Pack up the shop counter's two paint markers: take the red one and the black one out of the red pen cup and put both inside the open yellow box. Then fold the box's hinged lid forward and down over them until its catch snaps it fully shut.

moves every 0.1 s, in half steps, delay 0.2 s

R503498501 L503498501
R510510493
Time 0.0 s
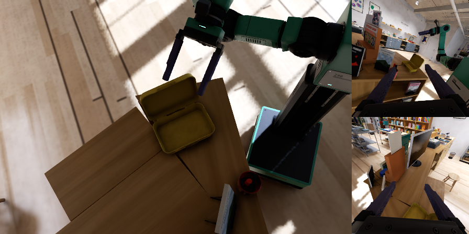C566 R491636323457550425414502551080e523671398 L610669279405507529523457587080e712701306

R520530478502500499495
R531552465505502497500
R542570455509502495486
R549580451511502494500
R554582453511502494477
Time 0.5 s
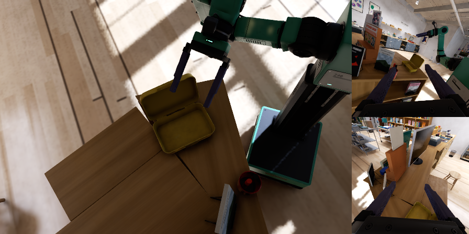C566 R495644317457553427415502552080e524673398 L610669279405507529523456587080e712701306

R556580456512502493500 L502500504
R558580460511502492491
R559580462511504492500
R562580464511502492493
R565580465512502493500 L503498501
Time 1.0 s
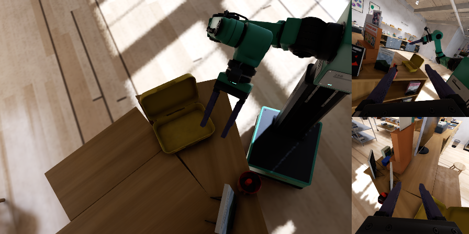C566 R508665305458562433416501554049e524675399 L610669279405507529523456587080e712701306

R567580468512502493500
R569578472510502493500
R568576475510502493500
R572576477511502494500
R573576479507502496500e491430432
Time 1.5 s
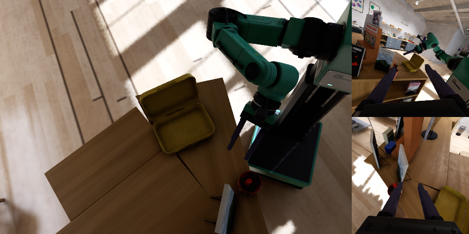C566 R527689295460572443418500557042e521665393 L610669279404507529523456587080e712701306

R566566483503500496500e499446430
R554550487e504458436
R533528494e505472459
R513510500e502492483
R502500504
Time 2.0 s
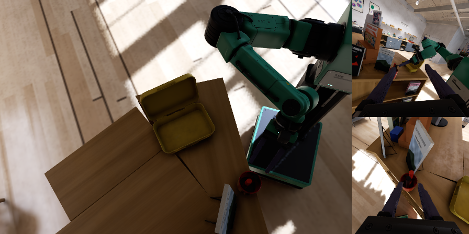C566 R544707290461575447419500558042e520648376 L611669279404507529523456587080e712701306

hold
hold
hold
hold
R501496502
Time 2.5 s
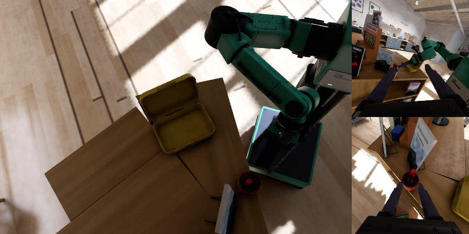C566 R544707290462575446418500558042e520647375 L610669279404507529523456587080e712701306

hold
hold
R500500500
R491516487
R483530473
R481538469
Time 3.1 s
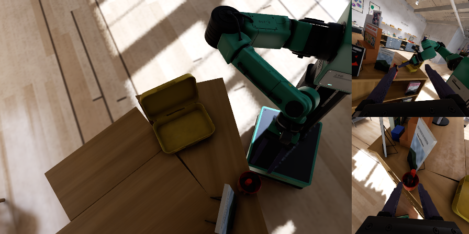C566 R544707290462575446418500558042e520647374 L611669279404507529523457587080e712701306

R481536474
R489524483500500500500e505492479
R494512494500500500460e506486486
R497502499500500500460
R500500500500500500460
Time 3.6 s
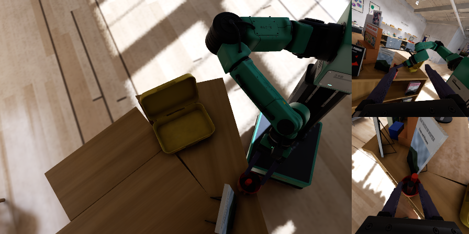C566 R540716282462576447419500558042e520646368 L610669279404507529523456587080e712701306

R501500502500500500473
hold
hold
hold
hold
R501478502
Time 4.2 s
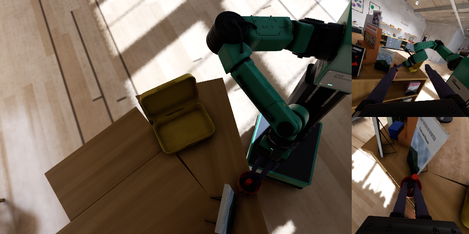C566 R539716282462575447419500558015e521645367 L611669279404507529523456587080e712701306

R501450502
R499418503
R496396505
R473400517502496504500
R445418529506488511500
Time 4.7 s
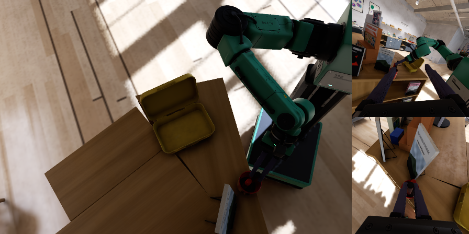C566 R539704282462576447419500558015e521643371 L610669279405507529523456587080e712701306

R424456541522468532500
R416490547538446554500
R419514548548434563500
R428528548553432565500
R437536552556432563500
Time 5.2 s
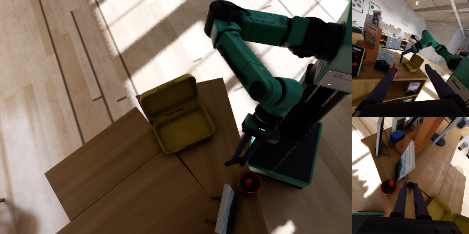C566 R522690291457575449410467528015e520652386 L610669279405507529523456587080e712701306

R442540556557434560500e517578545
R445544559561434558500
R450546563564434556500
R455544565565436554500
R459546567569436552500
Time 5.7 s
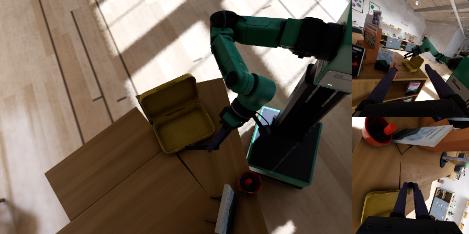C566 R506701305446573457448431449015e524674398 L610669279405507529523456587080e712701306

R465550569571436548500
R471554568572438545500e545518551
R478558569570442542500e552526547
R483560566564448534500e559532541
R490556549541468521500e548524531
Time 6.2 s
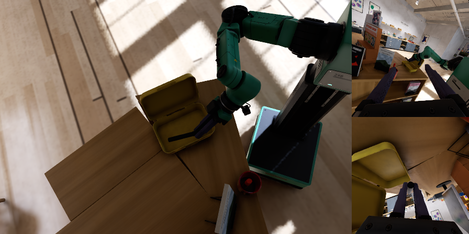C566 R496715323436570468518473405015e535684412 L610669279405507529523456587080e712701306

R495548528515488508500e535520515
R498528513e520514507
R500508504500500500500e508506502
hold
hold
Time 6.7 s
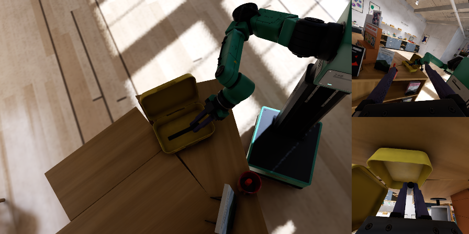C566 R493727332433569472539500408015e547691419 L610669279405507529523456587080e712701306

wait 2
R501518502501500497500
R500538500
R500542500
R503536501
R502526504
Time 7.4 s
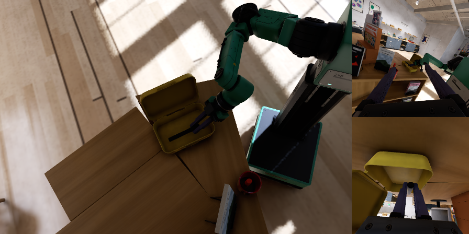C566 R493731331434570473538500408015e547691419 L611669279404507529523456587080e712701306

R502518504
hold
R501502502500500500513
R500500500
hold
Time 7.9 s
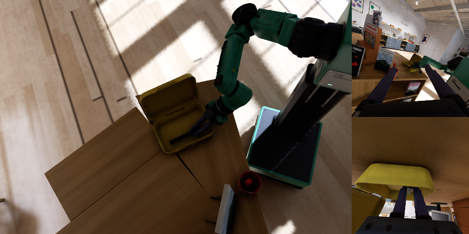C566 R493738331434570473538500408015e547691419 L610669279404507529523457587080e712701306

hold
R502500504
hold
hold
hold
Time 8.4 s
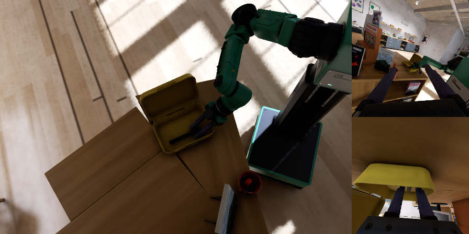C566 R493738331434570473538500408028e547691419 L610669279404507529523456587080e712701306

hold
R501470502
R503438501497502499500
R504410500485508492500
R504394498469518485514
R509396491448532471500
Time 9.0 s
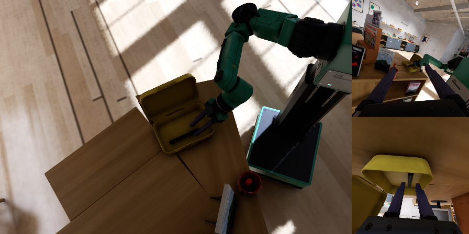C566 R493730331435570472537498407028e547691419 L610669279405507529523456587080e712701306

R518406479433544459500
R535422460427548449500
R552438445428550443500
R563456436432550437500e476536438
R570468433439550433500e478532437
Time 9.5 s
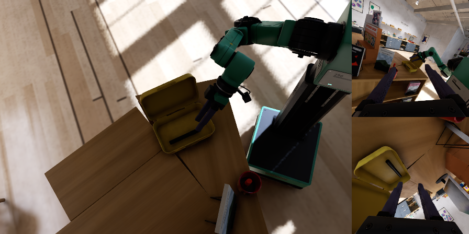C566 R499705325447571454493443418042e547699413 L610669279404507529523456587080e712701306

R574476431445550427500
R574480431449550423500
R574488431456550419500
R574496431463550415500e491522428
R572512432471548416500e509532429
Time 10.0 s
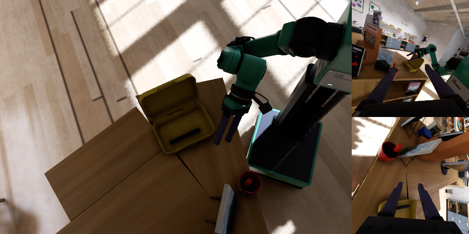C566 R518698306469571437423442473042e540706397 L610669279404507529523456587080e712701306

R570526435477544419500e529540439
R557534449487530446500
R539534467495514478500
R522520486497504495500
hold
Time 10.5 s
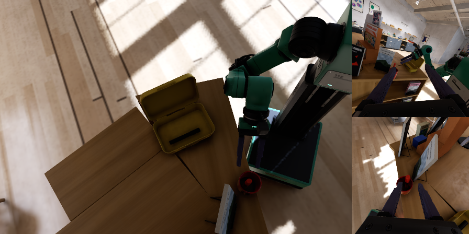C566 R535704289490571431401499514042e543713380 L610669279404507529523456587080e712701306

R499500503
hold
hold
hold
R502500504
